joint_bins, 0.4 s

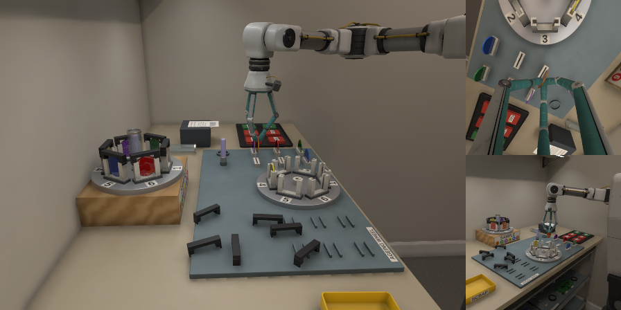R joints 84 60 -79 103 86 -93 41, 589 -357 101, 0 1 -100, 100 2 0, 0, tips 0 -7 198, 4 3 199, -4 3 199. Torso joints 318. Base. Camera 679 570 414, -2 -93 -37, -100 2 0

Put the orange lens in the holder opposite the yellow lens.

137 135 131 169 140 119 162 37 128 128 128 128 128 128 128 128 128 128 128 128 128
